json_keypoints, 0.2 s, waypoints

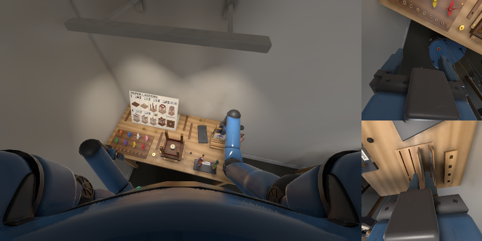R 518 -320 140, 0 0 -100, 98 -22 0, 18. L 292 396 254, 9 8 -99, 0 -100 -8, 94. Base. Camera 99 0 965, 54 0 -84, 0 -100 0
{"right": {"points": [517.8, -319.9, 260.2, 499.2, -315.5, 140.3, 536.2, -323.8, 140.2]}, "left": {"points": [281.9, 386.6, 373.4, 292.4, 339.0, 249.8, 292.3, 452.6, 258.6]}, "base": [0.0, 0.0, 0.000]}

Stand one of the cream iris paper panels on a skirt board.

{"right": {"points": [517.9, -319.5, 258.3, 499.5, -315.2, 138.3, 536.5, -323.6, 138.3]}, "left": {"points": [282.1, 386.6, 373.3, 292.5, 339.0, 249.7, 292.4, 452.6, 258.5]}}
